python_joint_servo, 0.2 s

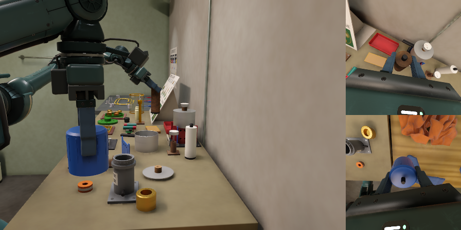R joints 121 55 -92 89 -72 113 -158, 447 -318 1055, 0 0 -100, 27 -96 0, 61. L joints 138 61 -123 96 -105 66 -127, 583 411 1066, 71 23 -66, 31 -95 0, 39. Torso joints 267. Base. Camera 541 -732 1181, 10 98 -20, 99 -10 2
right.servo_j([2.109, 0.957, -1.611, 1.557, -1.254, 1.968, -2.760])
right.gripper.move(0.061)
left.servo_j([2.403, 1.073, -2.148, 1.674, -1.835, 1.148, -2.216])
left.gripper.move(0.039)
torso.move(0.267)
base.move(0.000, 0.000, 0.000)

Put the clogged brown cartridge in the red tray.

right.servo_j([2.108, 0.957, -1.612, 1.557, -1.254, 1.968, -2.761])
right.gripper.move(0.051)
left.servo_j([2.324, 1.039, -2.161, 1.479, -1.810, 1.045, -2.314])
left.gripper.move(0.029)
